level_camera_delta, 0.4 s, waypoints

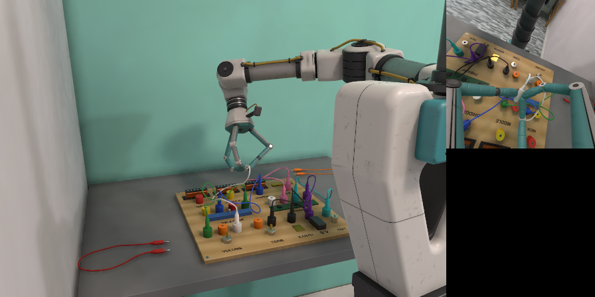R 62 388 912, 10 80 -59, -99 0 -17, 5, tips 0 -11 165, 5 6 165, -4 6 164. Base. Camera 516, 0 31 95, 100 1 0

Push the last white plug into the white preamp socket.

R531505521485567501495t500513493i488488490m511488491 B500500500
